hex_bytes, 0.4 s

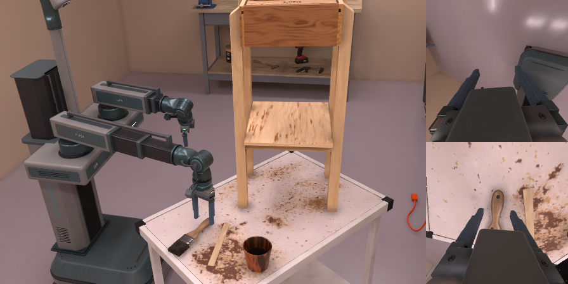R -104 1057 1328, -4 100 -5, 80 0 -59, 60. L -193 1024 1909, -6 86 51, -8 50 -86, 80. Camera 1096, -3 49 87, 100 7 0

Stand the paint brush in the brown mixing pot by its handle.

7F87FB8288008008004007FF810822800800800000
